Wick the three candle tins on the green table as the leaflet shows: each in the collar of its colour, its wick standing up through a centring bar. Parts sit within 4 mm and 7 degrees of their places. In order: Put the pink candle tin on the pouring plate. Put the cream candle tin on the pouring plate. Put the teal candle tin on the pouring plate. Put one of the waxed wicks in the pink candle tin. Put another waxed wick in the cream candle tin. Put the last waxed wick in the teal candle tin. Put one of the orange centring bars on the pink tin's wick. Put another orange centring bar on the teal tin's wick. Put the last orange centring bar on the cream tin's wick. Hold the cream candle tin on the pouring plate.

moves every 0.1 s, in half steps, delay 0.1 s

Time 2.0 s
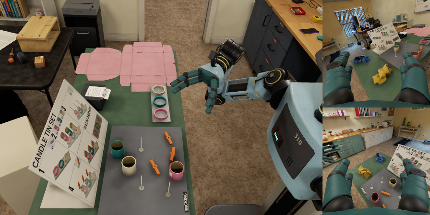C544 R529630396436530429426501567112t519434631i519566631m481566631r481434631e571684466 L543660294417516553555524580112t519566631i519434631m481434631r481566631e627710297

hold
hold
hold
hold
hold
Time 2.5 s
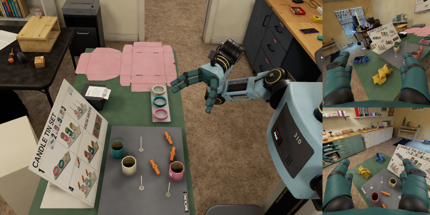C544 R529630397436529429426501567112t519434631i519566631m481566631r481434631e570684465 L543660295417516553555524580112t519566631i519434631m481434631r481566631e627710297

hold
hold
R498522499t500509500i500491500m500491500r500509500
R496528495t500512500i500488500m500488500r500512500
R498526496500498500500t500511500i500489500m500489500r500511500
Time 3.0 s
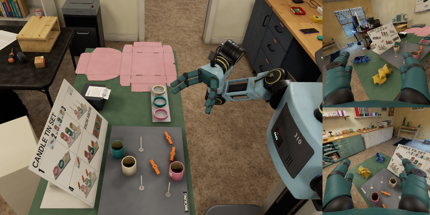C544 R529632396436529429426501567107t519439632i519562632m481562632r481438632e571684465 L543660295417516553555524580112t519566631i519434631m481434631r481566631e627710297

Rt500511499i500490499m500490499r500510499
Rt500511500i500489500m500489500r500511500
Rt500511500i500489500m500489500r500511500
Rt500503500i500496500m500496500r500504500
Rt500512499i500482499m500482499r500518499
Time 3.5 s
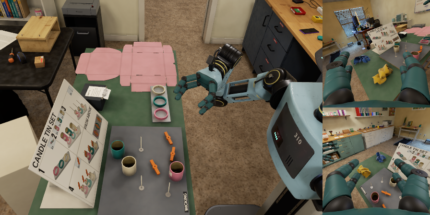C544 R528634396437529428425502567073t519456631i519546631m481546631r481454631e574687465 L543660295417516553555524580112t519566631i519434631m481434631r481566631e627710297

Rt500501500i500499500m500499500r500501500
Rt500512499i500482499m500482499r500518499
R503496500t500497500i500503500m500503500r500497500
hold
hold
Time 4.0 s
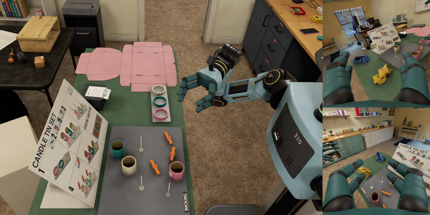C544 R528634396437529428425501567056t519463631i519535631m481535631r481465631e574687465 L543660295417516553555524580112t519566631i519434631m481434631r481566631e627710297

hold
R503500502
hold
hold
R496518495501498498500
R488540489504492498500
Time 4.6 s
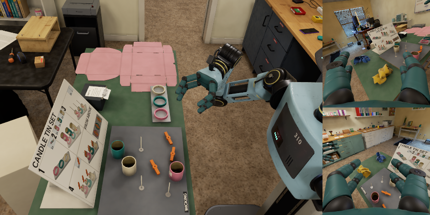C544 R529634396437529428425502566065t519459631i519540631m481540631r481460631e573687465 L543660295417516553555524580112t519566631i519434631m481434631r481566631e627710297

R477564480506482495500
R470580477509470494500
R468590476512462491500
R469596474513456492500
R474598475516454492500
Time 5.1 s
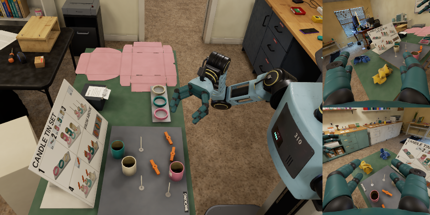C544 R524646392448535422417501556066t519459631i519541631m481541631r481459631e579692465 L543660295417516553555524580112t519566631i519434631m481434631r481566631e627710297

R476598475515454494500
R481600478516454495500
R486600479516454495500
R493600482518454496500
R499602484518454496500
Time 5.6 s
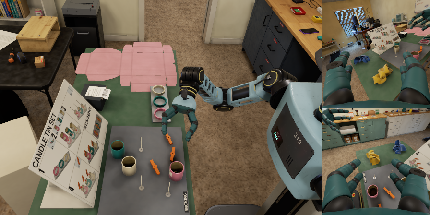C544 R520666387476545414404501527066t519459631i519541631m481541631r481459631e580694463 L543660295417516553555524580112t519566631i519434631m481434631r481566631e627710297

R508602489518454499500
R515602494517454500500
R521598496519456502500
R522594497516458502500
R522588497516464502500
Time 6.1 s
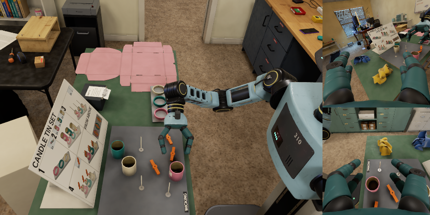C544 R521686385504555417400500496066t519459631i519541631m481541631r481459631e578694461 L543660295417516553555524580112t519566631i519434631m481434631r481566631e627710297

R521580498512472501500
R518564499509482502500
R513546500
R507528500
hold
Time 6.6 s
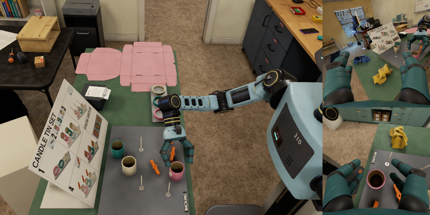C544 R525701384518561423402500478066t519459631i519541631m481541631r481459631e579695460 L543660295417516553555524580112t519566631i519434631m481434631r481566631e627710297

hold
hold
hold
R503514500
R503528500
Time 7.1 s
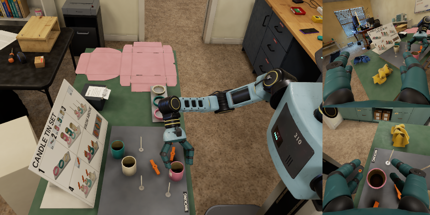C544 R525703384518562423403500477066t519459631i519541631m481541631r481459631e579695460 L543660295417516553555524580112t519566631i519434631m481434631r481566631e627710297

R503542500500498500500
R503544500
R503538500
R502528501
R502518501
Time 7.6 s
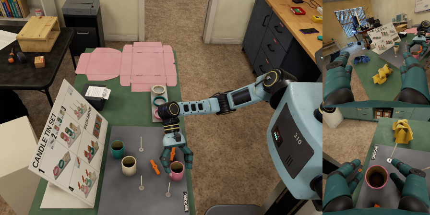C544 R526710384519562424403500476066t519459631i519541631m481541631r481459631e581697460 L543660295417516553555524580112t519566631i519434631m481434631r481566631e627710297

hold
hold
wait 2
Rt500505500i500495500m500495500r500505500
hold
Rt500505500
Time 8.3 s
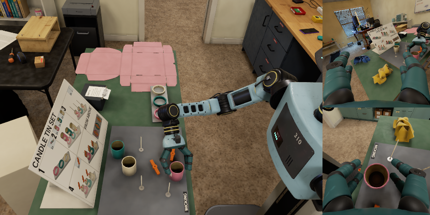C544 R526713384519562424403500476065t519459631i519540631m481540631r481460631e582697460 L543660295417516553555524580112t519566631i519434631m481434631r481566631e627710297

Rt500505500i500495500m500495500r500505500
Rt500501500i500498500m500498500r500502500
Rt500502500i500496500m500496500r500504500
Rt500502500i500496499m500496499r500504499
hold
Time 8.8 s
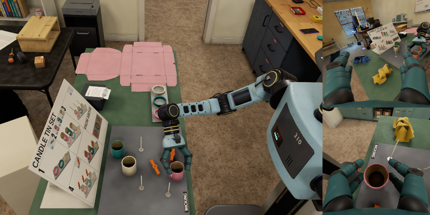C544 R526713384519562424403500476052t519465631i519534631m481535631r481465631e582697460 L543660295417516553555524580112t519566631i519434631m481434631r481566631e627710297

Rt500502500
Ri500499500
R503486502
R502462504500502500500
R500446517500510500500e501496508
R497442538500524500500i500501500m500497500r500502500
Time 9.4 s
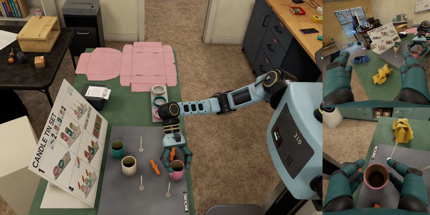C544 R526710384518562424403500477047t519468631i519531631m481535631r481466631e581697460 L543660295417516553555524580112t519566631i519434631m481434631r481566631e627710297

R493452552500536500500r500503500
R494466555499546502500m500496500
R493480552497550500500r500504500
R494488548497552500500m500495500r500505500
R494492545498552499500
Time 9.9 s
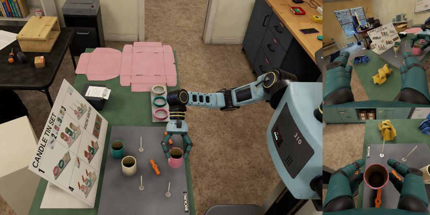C544 R524702393500562421400500500048t519468631i519532631m481534631r481465631e588697466 L543660295417516553555524580112t519566631i519434631m481434631r481566631e627709297

R494494545500552500500m500494500
R494496545500552500500r500506500
R495498546500552500500
R495498546500552500500m500493500r500507500
R494498545500554500500
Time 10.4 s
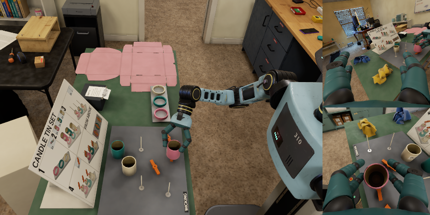C544 R521701402472562426406500535048t519468631i519532631m481534631r481466631e600698472 L543660295417516553555524580112t519566631i519434631m481434631r481566631e627709297

R494498545500554500500m500493499r500507499
R494500545500554500500m500492499r500508499
R495500544500552500500
R495498544499552502500e544516481
R494498545499552502500m500491498r500509498
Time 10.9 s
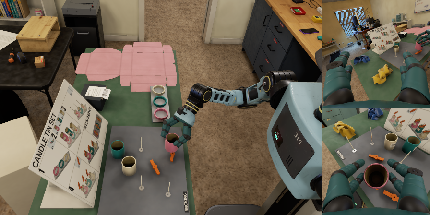C544 R519701411448562441425501566048t519468631i519532631m481534632r481466632e611699473 L543660295417516553555524580112t519566631i519434631m481434631r481566631e627709297

R494498545502554501500
R495498546502554501500
R495498546502554501500m500490498r500509498
R495498546500554500500r500510498
R494500545500554500500
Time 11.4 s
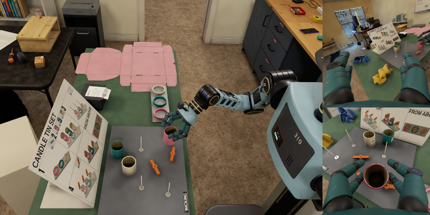C544 R517701422429561466457500590048t519468631i519532631m481534631r481466631e618703468 L543660295417516553555524580112t519566631i519434631m481434631r481566631e627709297

R494498545500554500500m500490498
R495500544500554500500m500489498
R495500544500554500500r500511499
R495500544500554500500
R494500545503554500500m500488498r500512499e483516460
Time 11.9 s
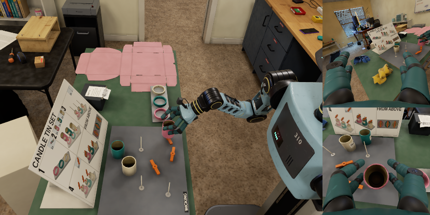C544 R515701431421561493492501600048t519468631i519532631m481534631r481466631e620707460 L543660295417516553555524580112t519566631i519434631m481434631r481566631e627709297

R494498545503554500500e476514462
R494498545502554501500e472514461
R495498544500554500500e468512459
R495500544500554500500m500487498r500513498
R495500544500554500500
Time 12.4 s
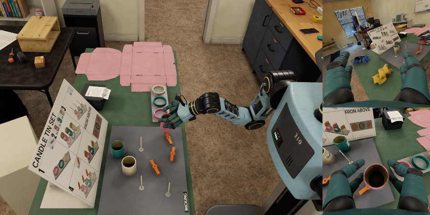C544 R514701441424561522528501596048t519468631i519532631m481534631r481466631e616710452 L543660295417516553555524580112t519566631i519434631m481434631r481566631e627710296

R494500545500554500500
R492498544500552500500
R492498544501552498500m500486498r500514497e448500469
R495498544501552498500e448498473
R495500544501554498500e445494474
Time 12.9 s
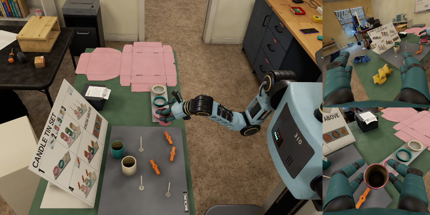C544 R512701451436561547560501580048t519468631i519532631m481533631r481467631e608711444 L543660295417516553555524580112t519566631i519434631m481434631r481566631e627709297

R495500544500554500500m500485498r500514497
R494498545500554500500e446492462
R494498545500554500500r500515497e446490442
R494498545500552500500m500484498e447488430
R492500547501552498500e447484430
